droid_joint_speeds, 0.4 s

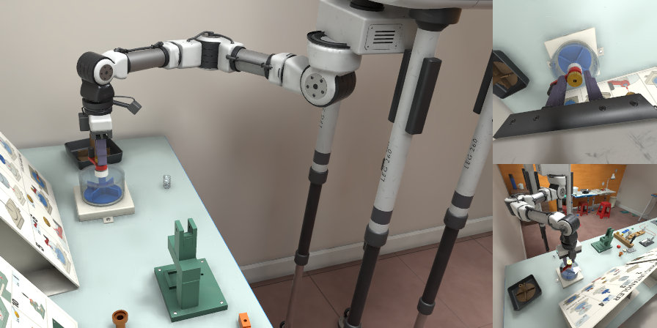R joints 62 88 -87 94 88 -93 -146, 764 -135 140, 1 0 -100, 1 100 0, 34. Torso joints 634. Base. Camera 870 985 743, -36 -80 -48, -93 36 8

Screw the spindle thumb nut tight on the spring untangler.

[0.01, 0.00, 0.00, 0.01, 0.00, 0.00, -0.17, 0.69, 0.000, 0.000, 0.000, 0.000]
